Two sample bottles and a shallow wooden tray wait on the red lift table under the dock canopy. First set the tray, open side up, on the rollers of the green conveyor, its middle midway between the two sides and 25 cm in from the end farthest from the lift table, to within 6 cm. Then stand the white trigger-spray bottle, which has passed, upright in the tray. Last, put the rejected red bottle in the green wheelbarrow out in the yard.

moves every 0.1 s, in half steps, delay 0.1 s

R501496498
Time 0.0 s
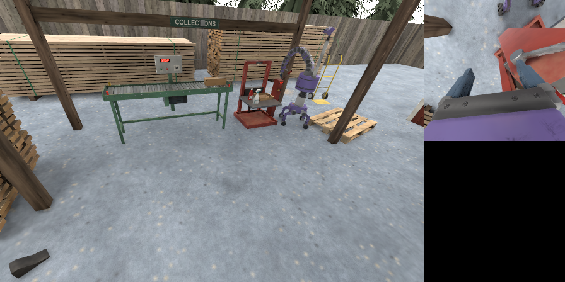C536 R850733999500600501480501402094e865616999

R501482498
R501462498
R498436496
R495416494498498499500
R478416483498494499500
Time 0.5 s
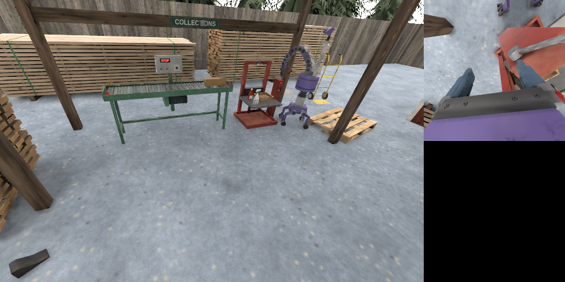C536 R850723999500600501480501402094e867609999

R452426470500488500500
R434450451498482499500
R423470443498478499500
R429486432500478500500
R440492420499478502500
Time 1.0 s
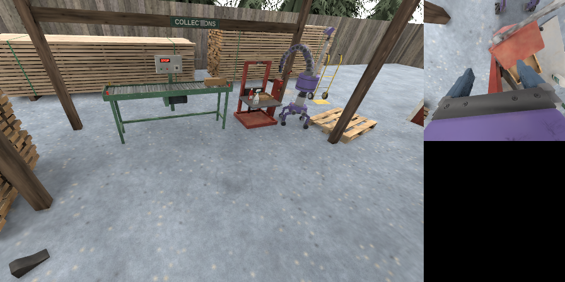C536 R834709999500600500494500400094e862599999

R453496410499480502500
R464502406500482500500
R473504401500482500500
R477504399499482502500
R482504400499484502500
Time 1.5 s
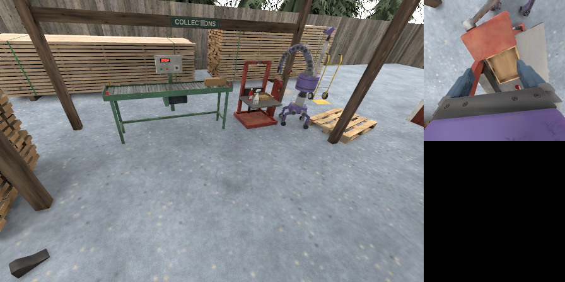C536 R823710999500600501513501401094e852598999

R483506401500484500500
R482506402500484500500
R482506410497484500500
R485504425497488500500
R490502444499492502500
